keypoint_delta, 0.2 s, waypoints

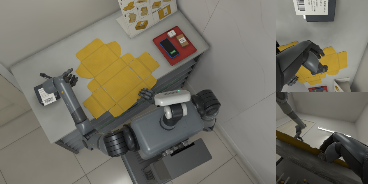R 76 1567 535, -90 11 43, -10 -99 4, 0, tips 17 37 123, 24 51 123, 6 52 124, -13 51 121. L -347 1417 609, 42 31 85, 8 -95 30, 36, tips 17 -21 123, 26 -73 124, 6 -73 125, -15 -73 121. Base. Camera 1572, 3 94 33, 100 -4 0

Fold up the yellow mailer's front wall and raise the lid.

R500499500500500500500500500t504526488i499489495m500491495r500495498 L501509502500495502500504499t500501500i500501500m500500499r500501500
